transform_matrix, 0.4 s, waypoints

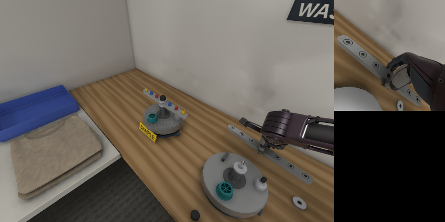R 569 -74 113, 1 0 -100, 94 -35 1, 24, tips 13 20 104, 20 57 105, 5 57 105, -8 34 49, -18 33 44. Base. Camera 125 42 539, 66 40 -63, 52 -85 0
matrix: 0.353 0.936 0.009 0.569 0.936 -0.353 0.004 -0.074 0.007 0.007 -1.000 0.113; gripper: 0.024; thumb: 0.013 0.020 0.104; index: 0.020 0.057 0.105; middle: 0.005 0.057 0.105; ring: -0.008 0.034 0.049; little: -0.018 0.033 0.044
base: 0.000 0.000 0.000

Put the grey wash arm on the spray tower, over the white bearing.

matrix: 0.302 0.953 0.005 0.496 0.953 -0.302 0.003 -0.041 0.005 0.004 -1.000 0.170; gripper: 0.009; thumb: 0.014 0.041 0.098; index: 0.019 0.046 0.102; middle: 0.004 0.047 0.101; ring: -0.008 0.035 0.048; little: -0.018 0.034 0.044
